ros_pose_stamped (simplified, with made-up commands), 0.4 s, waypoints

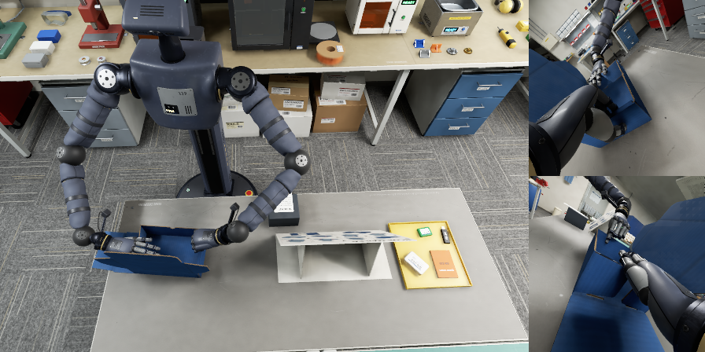R 529 -124 10, 0 52 -85, 21 84 51, 28, tips 50 106 74, 27 144 96, 4 153 102, -18 145 97, -40 123 85. L 500 97 62, 0 -24 -97, 0 97 -24, 9, tips 15 -27 124, 16 -58 127, 6 -43 74, -10 -40 66, -21 -39 60. Base. Camera 934 361 1186, -56 -4 -83, -7 100 0
right_pose: {position: {x: 0.5290, y: -0.1239, z: 0.0101}, orientation: {x: -0.100, y: -0.958, z: -0.269, w: 0.030}}
right_gripper: {position: 0.0276}
right_thumb: {thumb_x: 0.0502, thumb_y: 0.1057, thumb_z: 0.0741}
right_index: {index_x: 0.0268, index_y: 0.1436, index_z: 0.0964}
right_middle: {middle_x: 0.0043, middle_y: 0.1529, middle_z: 0.1019}
right_ring: {ring_x: -0.0177, ring_y: 0.1450, ring_z: 0.0972}
right_little: {little_x: -0.0400, little_y: 0.1230, little_z: 0.0848}
left_pose: {position: {x: 0.4996, y: 0.0969, z: 0.0620}, orientation: {x: 0.002, y: 0.992, z: -0.123, w: 0.002}}
left_gripper: {position: 0.0089}
left_thumb: {thumb_x: 0.0148, thumb_y: -0.0265, thumb_z: 0.1243}
left_index: {index_x: 0.0158, index_y: -0.0579, index_z: 0.1266}
left_middle: {middle_x: 0.0057, middle_y: -0.0431, middle_z: 0.0741}
left_ring: {ring_x: -0.0096, ring_y: -0.0403, ring_z: 0.0662}
left_little: {little_x: -0.0214, little_y: -0.0390, little_z: 0.0596}
base: {forward: 0.0000, left: 0.0000, turn_left: 0.000}

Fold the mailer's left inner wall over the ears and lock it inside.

right_pose: {position: {x: 0.5152, y: -0.1260, z: 0.0009}, orientation: {x: -0.114, y: -0.955, z: -0.266, w: 0.071}}
right_gripper: {position: 0.0281}
right_thumb: {thumb_x: 0.0496, thumb_y: 0.1057, thumb_z: 0.0752}
right_index: {index_x: 0.0269, index_y: 0.1436, index_z: 0.0964}
right_middle: {middle_x: 0.0044, middle_y: 0.1531, middle_z: 0.1017}
right_ring: {ring_x: -0.0179, ring_y: 0.1445, ring_z: 0.0976}
right_little: {little_x: -0.0406, little_y: 0.1210, little_z: 0.0870}
left_pose: {position: {x: 0.5017, y: 0.0974, z: 0.0596}, orientation: {x: 0.002, y: 0.993, z: -0.121, w: 0.001}}
left_gripper: {position: 0.0000}
left_thumb: {thumb_x: 0.0182, thumb_y: -0.0568, thumb_z: 0.1134}
left_index: {index_x: 0.0216, index_y: -0.0289, index_z: 0.1114}
left_middle: {middle_x: 0.0067, middle_y: -0.0430, middle_z: 0.0716}
left_ring: {ring_x: -0.0096, ring_y: -0.0403, ring_z: 0.0632}
left_little: {little_x: -0.0209, little_y: -0.0390, little_z: 0.0571}
